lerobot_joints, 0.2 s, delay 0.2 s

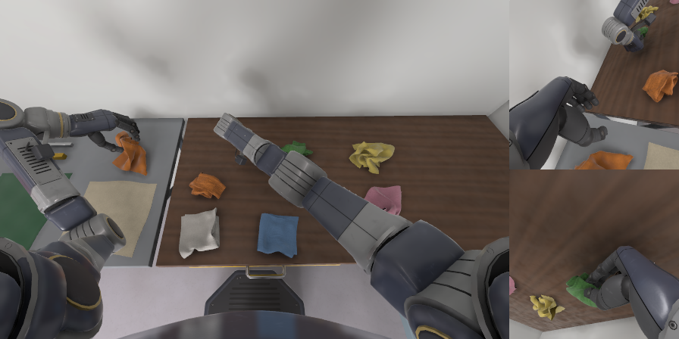R joints -30 65 -35 6 -3 -92 -55, 551 -101 858, 8 -98 -18, -1 18 -98, 2, tips 16 33 124, 21 50 125, 5 51 127, -13 47 121, -28 49 109. L joints 45 43 -4 77 59 -109 -66, 495 372 1002, 15 -19 -97, -61 75 -25, 40, tips 15 -19 125, 21 -74 126, 4 -75 125, -12 -75 122, -28 -77 109. Torso joints 623. Base. Head 0 57. Camera 104 2 1471, 54 0 -84, 0 -100 0
{"right_j1.pos": -30.0, "right_j2.pos": 64.6, "right_j3.pos": -34.7, "right_j4.pos": 5.9, "right_j5.pos": -3.1, "right_j6.pos": -92.3, "right_j7.pos": -54.8, "right_grip.pos": 2, "right_thumb_x.pos": 15.5, "right_thumb_y.pos": 33.4, "right_thumb_z.pos": 124.3, "right_index_x.pos": 20.9, "right_index_y.pos": 49.5, "right_index_z.pos": 125.4, "right_middle_x.pos": 4.6, "right_middle_y.pos": 50.5, "right_middle_z.pos": 126.9, "right_ring_x.pos": -12.9, "right_ring_y.pos": 47.4, "right_ring_z.pos": 121.4, "right_little_x.pos": -27.9, "right_little_y.pos": 49.3, "right_little_z.pos": 109.4, "left_j1.pos": 45.3, "left_j2.pos": 42.7, "left_j3.pos": -4.5, "left_j4.pos": 77.4, "left_j5.pos": 59.2, "left_j6.pos": -109.2, "left_j7.pos": -66.4, "left_grip.pos": 41, "left_thumb_x.pos": 15.2, "left_thumb_y.pos": -19.5, "left_thumb_z.pos": 124.8, "left_index_x.pos": 20.6, "left_index_y.pos": -73.8, "left_index_z.pos": 125.8, "left_middle_x.pos": 3.8, "left_middle_y.pos": -74.6, "left_middle_z.pos": 125.4, "left_ring_x.pos": -12.2, "left_ring_y.pos": -75.3, "left_ring_z.pos": 121.9, "left_little_x.pos": -27.9, "left_little_y.pos": -77.1, "left_little_z.pos": 109.3, "t1.pos": 623.3, "forward.pos": 0.0, "left.pos": 0.0, "turn_left.pos": 0.0, "pan.pos": -0.1, "tilt.pos": 57.4}

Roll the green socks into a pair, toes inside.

{"right_j1.pos": -31.6, "right_j2.pos": 66.1, "right_j3.pos": -34.6, "right_j4.pos": 1.6, "right_j5.pos": -3.0, "right_j6.pos": -90.6, "right_j7.pos": -54.4, "right_grip.pos": 0, "right_thumb_x.pos": 20.8, "right_thumb_y.pos": 74.1, "right_thumb_z.pos": 103.2, "right_index_x.pos": 18.5, "right_index_y.pos": 26.5, "right_index_z.pos": 113.4, "right_middle_x.pos": 5.1, "right_middle_y.pos": 35.3, "right_middle_z.pos": 118.4, "right_ring_x.pos": -12.8, "right_ring_y.pos": 47.5, "right_ring_z.pos": 121.2, "right_little_x.pos": -27.8, "right_little_y.pos": 49.5, "right_little_z.pos": 109.4, "left_j1.pos": 45.2, "left_j2.pos": 42.6, "left_j3.pos": -4.5, "left_j4.pos": 77.4, "left_j5.pos": 59.2, "left_j6.pos": -109.2, "left_j7.pos": -66.4, "left_grip.pos": 41, "left_thumb_x.pos": 15.3, "left_thumb_y.pos": -19.5, "left_thumb_z.pos": 124.8, "left_index_x.pos": 20.6, "left_index_y.pos": -74.0, "left_index_z.pos": 125.9, "left_middle_x.pos": 3.8, "left_middle_y.pos": -74.5, "left_middle_z.pos": 125.1, "left_ring_x.pos": -12.2, "left_ring_y.pos": -76.1, "left_ring_z.pos": 121.8, "left_little_x.pos": -27.8, "left_little_y.pos": -77.6, "left_little_z.pos": 109.3, "t1.pos": 623.3, "forward.pos": 0.0, "left.pos": 0.0, "turn_left.pos": 0.0, "pan.pos": -0.1, "tilt.pos": 57.4}
